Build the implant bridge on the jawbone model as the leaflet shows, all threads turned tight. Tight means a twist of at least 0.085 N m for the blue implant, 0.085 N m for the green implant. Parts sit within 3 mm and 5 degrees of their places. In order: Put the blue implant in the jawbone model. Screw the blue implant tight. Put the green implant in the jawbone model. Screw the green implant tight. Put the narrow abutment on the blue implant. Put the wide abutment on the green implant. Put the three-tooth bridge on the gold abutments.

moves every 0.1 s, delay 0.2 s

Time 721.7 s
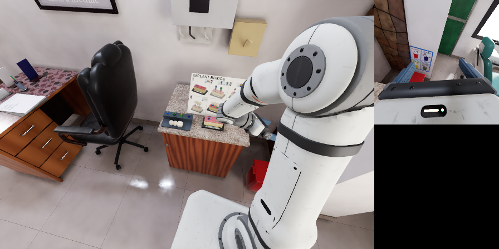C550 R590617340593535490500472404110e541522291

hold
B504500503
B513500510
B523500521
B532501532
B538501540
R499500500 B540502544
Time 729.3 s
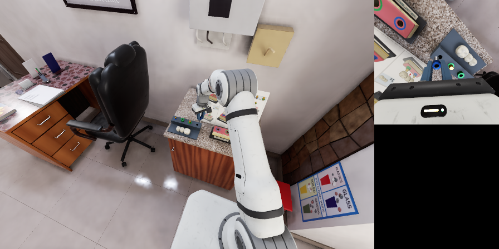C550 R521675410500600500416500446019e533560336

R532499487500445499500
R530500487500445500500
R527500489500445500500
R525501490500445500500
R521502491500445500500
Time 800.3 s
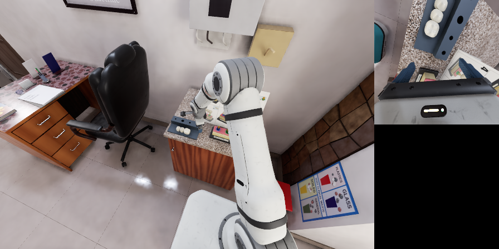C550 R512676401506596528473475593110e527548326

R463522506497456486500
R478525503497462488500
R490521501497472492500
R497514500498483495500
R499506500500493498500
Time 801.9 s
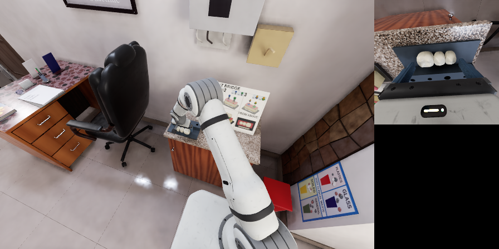C550 R491697404510596528406500533110e509569334

hold
hold
R500500500500500500460
R500500500500500500460
R500500500500500500460
R500500500500500500460
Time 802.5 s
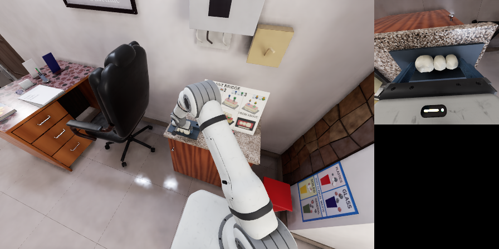C550 R491699404510596528406500533110e509570335

R500500500500500500490
R500500500500500500490
R500500499500500500490
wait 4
R500492500
R500482500
R501466500
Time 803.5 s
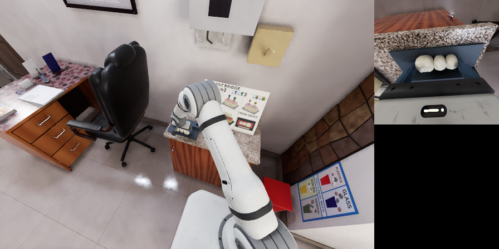C550 R491699404510596528406500533100e509570335

R503455500
R512453498
R524459497
R540474495
R552489494500501500500
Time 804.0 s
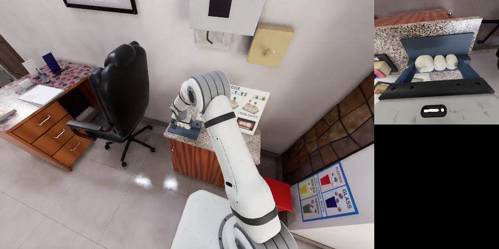C550 R495679403510595528406500533100e515554327

R559497493
R562499492500501500500
R563500491
R562500492
R560500492
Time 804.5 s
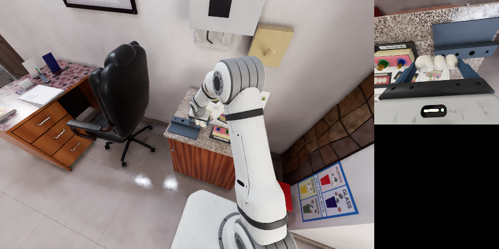C550 R524674400509596528406499534100e533546325

R556499493500501499500
R548501494
R538503495500501500500
R525504496
R513504498
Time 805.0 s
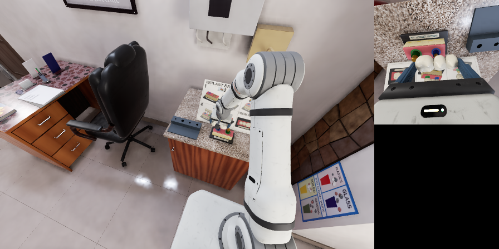C550 R552674396510595528406500535100e546544324

R505502499
hold
hold
hold
R499502500
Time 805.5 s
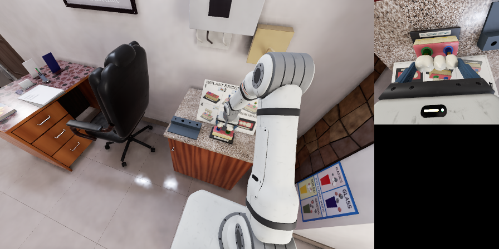C550 R559676395510596528407500535100e550545325

R499504500500501500500
R500507500
R500508500
R500509500
R500508500
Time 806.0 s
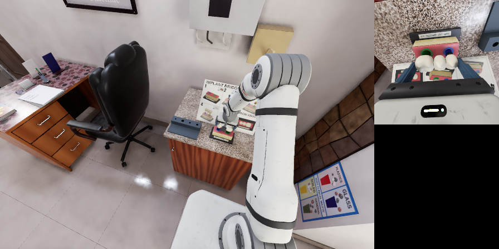C550 R559679395510596528407500536100e550546326

R500507500
R500505500
hold
hold
R500502500500500500510
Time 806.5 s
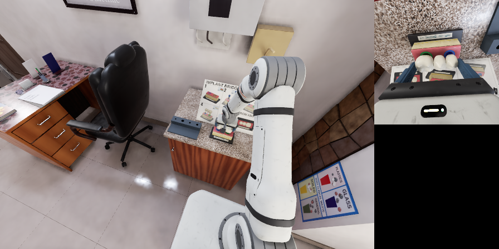C550 R559682396511595528407500536100e550548328

hold
hold
hold
R500498499
R500492499
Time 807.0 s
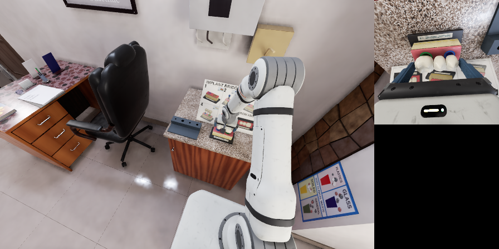C550 R559682396511595528407500536110e550549328

R500483499
R499469495
R498459489
R498462480
R498472475
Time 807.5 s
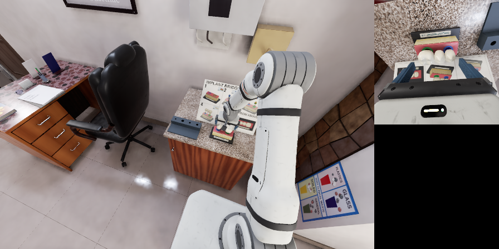C551 R559673394511595528407500536110e550544323

R498483480
R498490487
R499496494
hold
hold
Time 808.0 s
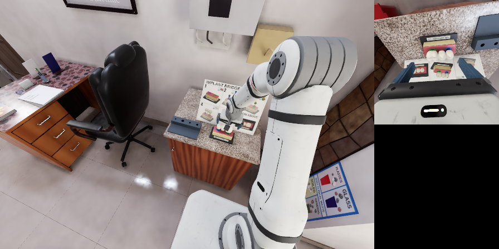C550 R558661384511595528407500536110e549533311

hold
hold
hold
hold
hold
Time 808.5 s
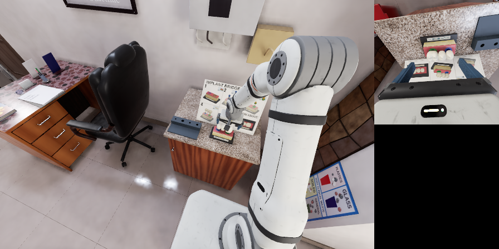C550 R558661384511595528407500536110e549532310

hold
hold
hold
hold
hold
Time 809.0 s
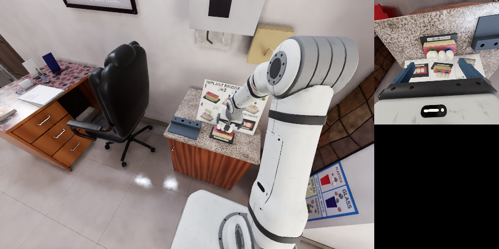C550 R558661384511595528407500536110e549532310

done
